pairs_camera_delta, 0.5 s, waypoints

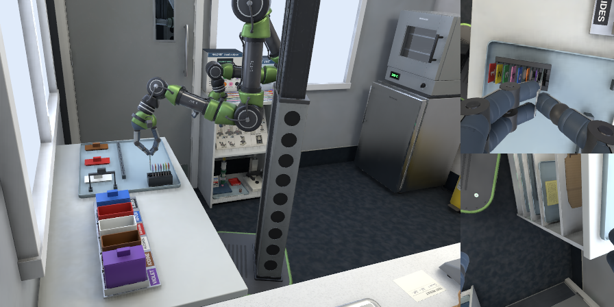R -106 -163 1779, -41 88 22, -84 -28 -46, 126, tips 0 -75 146, 12 74 147, -12 74 147. L -303 -10 1396, 11 95 28, -92 20 -33, 0, tips 0 6 145, 12 -6 146, -12 -7 146. Base. Camera 746, 7 -90 -43

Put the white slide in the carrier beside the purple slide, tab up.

R: position x=+0 y=+0 z=+0 rotation rx=+0.0 ry=+0.0 rz=+0.1 index index_x=+0 index_y=+0 index_z=+0 middle middle_x=+0 middle_y=+0 middle_z=+0 | L: position x=-2 y=+20 z=+12 rotation rx=+1.9 ry=-0.2 rz=+0.5 thumb thumb_x=+0 thumb_y=-14 thumb_z=-8 index index_x=+0 index_y=+13 index_z=-6 middle middle_x=+0 middle_y=+11 middle_z=-5 | base forward=+0 left=+0 turn_left=+0.0
